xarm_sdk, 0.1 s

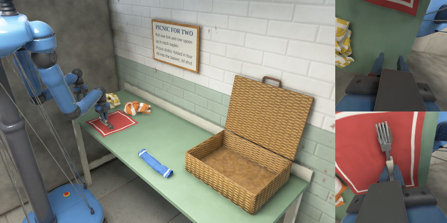R 435 12 861, 0 -1 -100, -100 0 0, 17. L 401 262 932, 0 0 -100, -100 0 0, 40. Base. Camera -270 -1525 1772, 57 67 -47, 75 -66 -3
right.set_servo_cartesian([435.2, 11.6, 860.9, -180.0, -0.4, -89.9])
right.set_gripper_position(155)
left.set_servo_cartesian([400.6, 261.6, 932.4, -179.8, -0.1, -90.1])
left.set_gripper_position(358)
base.move(0.0, 0.0, 0.0)

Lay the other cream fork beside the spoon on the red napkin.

right.set_servo_cartesian([435.3, 11.7, 858.6, -180.0, -0.4, -89.9])
right.set_gripper_position(129)
left.set_servo_cartesian([400.5, 261.6, 932.4, -179.8, -0.1, -90.1])
base.move(0.0, 0.2, 0.0)
